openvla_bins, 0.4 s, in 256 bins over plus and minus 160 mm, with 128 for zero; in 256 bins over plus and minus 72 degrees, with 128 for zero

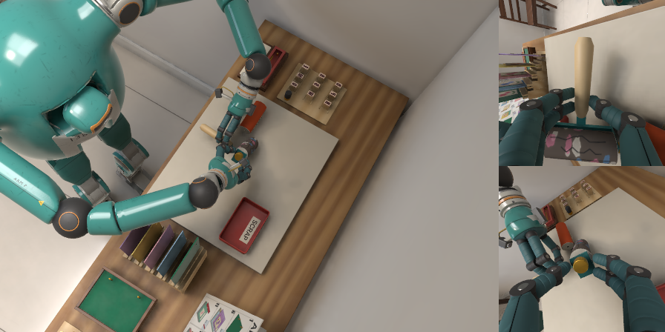R -32 -22 1358, 33 -36 87, 57 81 12, 32, tips 0 -25 145, 12 24 146, -12 24 146. L -71 -78 1436, -40 82 40, 30 -30 91, 15, tips 0 17 145, 12 -16 146, -12 -16 146. Base. Camera 1412, 7 -32 -94

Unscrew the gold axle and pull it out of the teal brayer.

128 128 129 156 97 201 33 128 137 128 128 119 128 128 119 128 128 128 128 128 128 128 1 128 128 128 128 128 128 128 128 128 128 128 128
